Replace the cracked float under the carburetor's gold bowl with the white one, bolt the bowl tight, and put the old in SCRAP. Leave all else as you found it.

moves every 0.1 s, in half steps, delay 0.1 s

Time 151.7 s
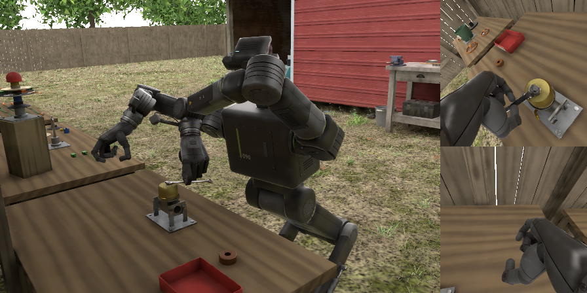C516 R415599544509588454402500482024t517520606i516574607m506543574r490540566l479540559e426564649 L474607516488599499472497596001t517466607i519445607m507456564r490458557l478459552e528533493

L504498498500504500500t501495498i501503499
L506498496500508500500
L505498492500516500500
L505498490500522500500
L505498488504528502500
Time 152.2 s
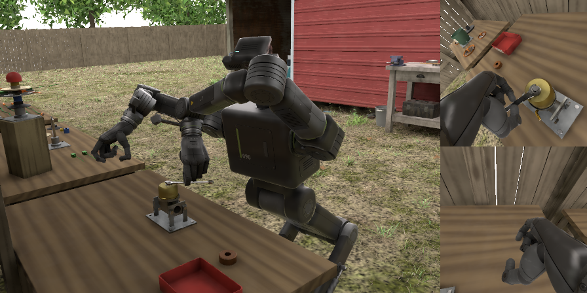C516 R415599544509588454402500482024t517520606i516574607m506543574r490540566l479540559e426564649 L475607515489599500478497598001t517466607i519445608m507456564r490458557l478459552e529533491

L505500484510532501500
L505502482516534501500
L505504482518534501500
L503504482514532501500
L503502482508532499500
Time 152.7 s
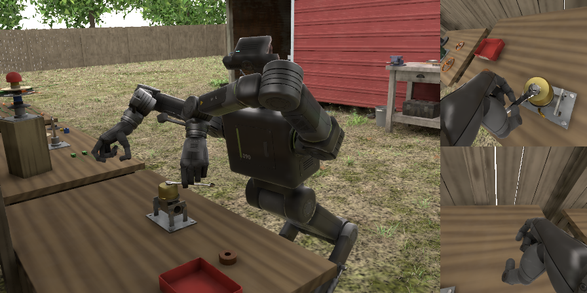C516 R415599544509588454402500482024t517520606i516574607m506543574r490540566l479540559e426564649 L475608513489599513504487599001t518467607i519446607m507456564r490458557l478459552e537535482

L503502482502530500500
L501502482500530500500e525508480
L501502482502530500500
L499502482502528500500
L501502484502518498500
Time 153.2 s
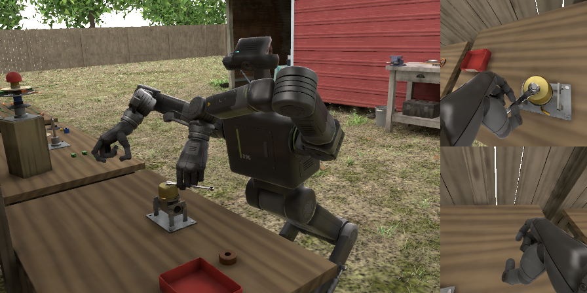C516 R415599544509588454402500482024t517520606i516574607m506543574r490540566l479540559e426564649 L475608510493598518529485594001t518467607i520446607m507456564r490458557l478459552e544538475

hold
L502500494500502500500
hold
hold
L499502488502512498500
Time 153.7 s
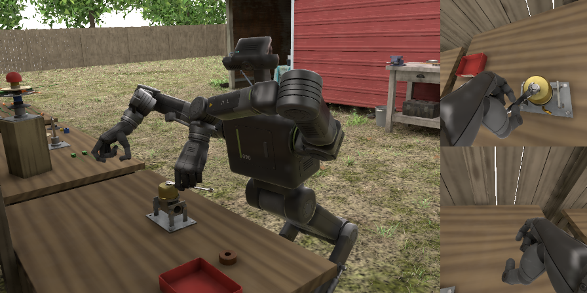C516 R415599544509588454402500482024t517520606i516574607m506543574r490540566l479540559e426564649 L475608509495598519535484592001t519467608i520446607m507456564r490458557l478459552e546540473

L497502482502526498500t499493496i499501499
L494502476504536498500
L492504477504536498500
L492502477504536498500i500501500
L490502477504536498500
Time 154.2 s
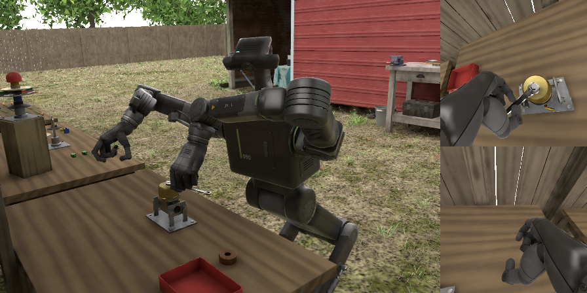C516 R415599544508588454402500482024t517520606i516574607m506543574r490540566l479540559e426564649 L474608506501598522555481582001t518467607i519446607m507456564r490458557l478459552e549544469

L488502477504538498500e517520483
L486502477504538498500
L486502479502538498500
L484502479502536498500
L482502479502536498500
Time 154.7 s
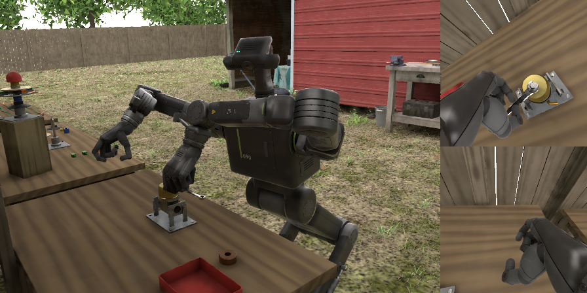C516 R415599544508588454402500482024t517520606i516574607m506543574r490540566l479540559e426564649 L472608503510597522577478560001t519467608i519447607m507456564r490458557l478459552e553549465

L482502479502534498500i500500501
L487504483500524500500t499493496i500501499
hold
Lt498493496
L493504490
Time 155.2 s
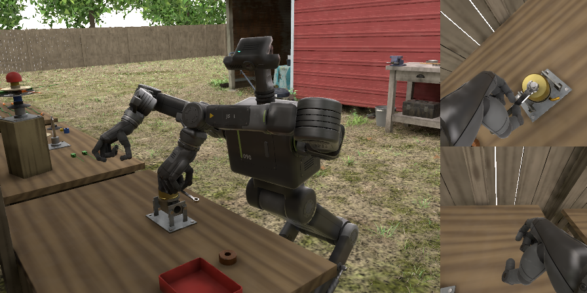C516 R415599544508588454402500482024t517520606i516574607m506543574r490540566l479540559e426565649 L470608501515597520587478544002t520468608i519447606m507456564r490458557l478459552e553553462

hold
L497504492500492500500
L502504496498482504500
L506502498496472506500
L508502501495466508500e503476510
L510500503491464513500t499494497i500502499e501470514
L513498507481464519500
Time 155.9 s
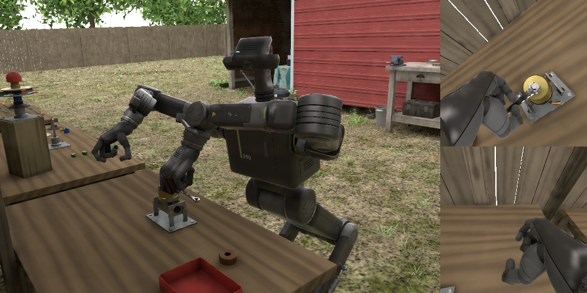C516 R415599544509588454402500482024t517520606i516574607m506543574r490540566l479540559e426565649 L470608502508598520580482557001t519467607i519446607m507456564r490458557l478459552e554551463

L513498507480472522500t500495498
L508498505487484513500
hold
hold
hold
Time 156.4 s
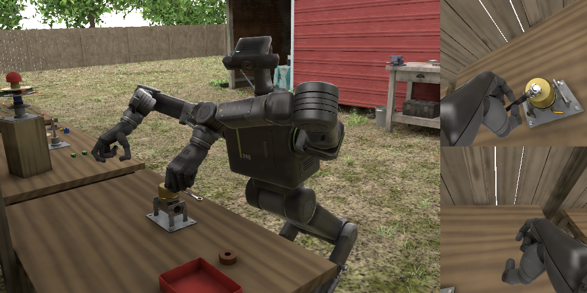C516 R415599544509588454402500482024t517520606i516574607m506543574r490540566l479540559e426564649 L471608502494599510570497571001t518466607i519445607m507456564r490458557l478459552e553545466

L504496500
L504492500
L506492500
L506492498
L510496497
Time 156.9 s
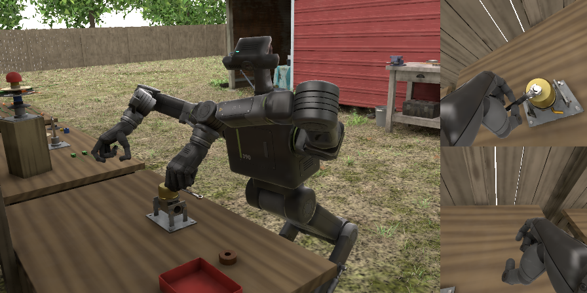C516 R415599544509588454402500482024t517520606i516574607m506543574r490540566l479540559e426564649 L472607502494599510570497572001t518466607i519445607m507456564r490458557l478459552e554545466

L514496495i501504497
L517496493
L519492490498502498500
L525480486493510490500
L530468478489524483500
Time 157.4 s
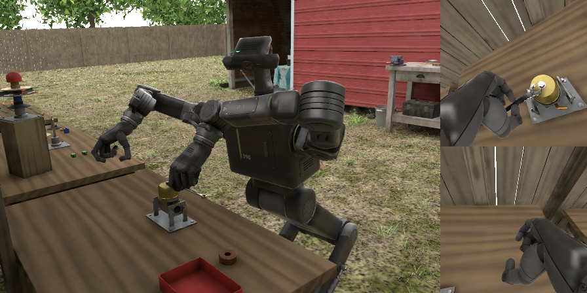C516 R415599544509588454402500482024t517520606i516574607m506543574r490540566l479540559e426564649 L475606501495599509570497571001t518466607i519446607m507456564r490458557l478459552e556545465

L541472463489548485500e565508483
L550486448493570490500e603540462
L557498437498584496500e619566457
L557504435500590500500e615578463
L552516442500592502500
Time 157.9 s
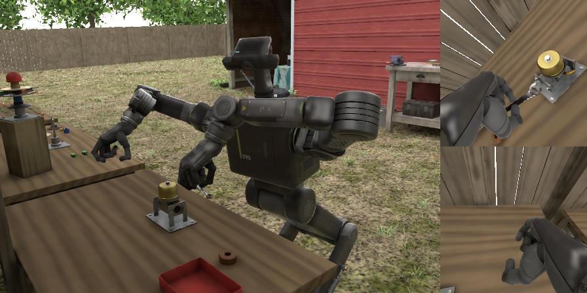C516 R415599543509588454402500482024t517520606i516574607m506543574r490540566l479540559e426565649 L485602490506600502595494531001t518466607i519446607m507456564r490458557l478459552e574550460

L544534450500594502500
L531560463498590500500
L520580476498584500500
L511588491498572500500e493552488
L506584498500558502500
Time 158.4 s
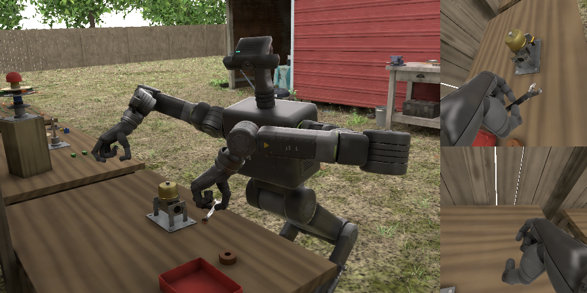C516 R415599543509588454402500482024t517520606i516574607m506543574r490540566l479540559e426565649 L493615480506600498592494461001t518466607i519446607m507456564r490458557l478459552e588569455

L502568502500540500500
L502550502500524500500
L502536502498512500500
L502530500498506502500
L502528502
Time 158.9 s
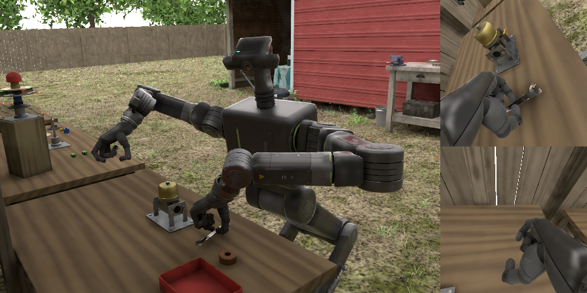C516 R415599543509588454402500482024t517520606i516574607m506543574r490540566l479540559e426564649 L493628480505600497580494440001t518466607i519446607m507456564r490458557l478459552e585577453

L502528500t500497499i500503499
L502518500500500500500t500499499i500501499
L502508500t500501500i500499500
hold
Lt500502500i500498500
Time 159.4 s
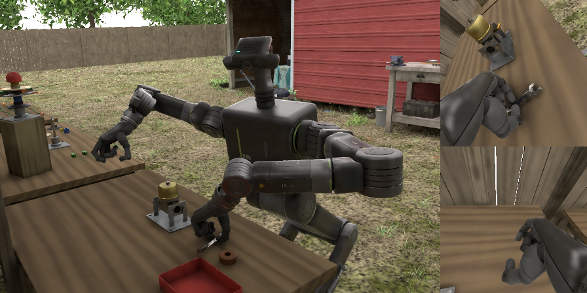C516 R415599543509588454402500482024t517520606i516574607m506543574r490540566l479540559e426564649 L493634480505600497579494439001t518467607i519445607m507456564r490458557l478459552e585579453

Lt500504500i499494500m500500502r500501502l500500501
Lt500506500i499490500m500501505r500502505l500501504
Lt499503500i499492501m500501507r500501504l500501503
Lm500500506r500500504l501502503
Lt499500499m500500504r500499503l501501503
